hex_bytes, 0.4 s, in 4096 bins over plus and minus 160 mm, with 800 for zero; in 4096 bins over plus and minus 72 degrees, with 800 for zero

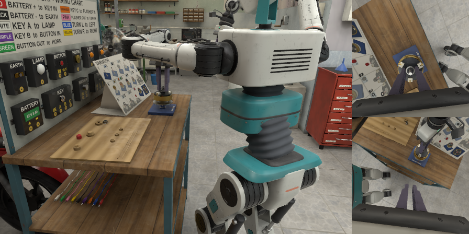R 185 175 1247, -29 96 -5, -19 0 98, 14. L -63 322 1253, 0 100 0, 90 0 -43, 31. Base. Camera 1264, 0 36 93, 100 -1 0

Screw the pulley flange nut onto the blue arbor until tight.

800800800800800800E4B7EE7F673C800800800B3B800800800
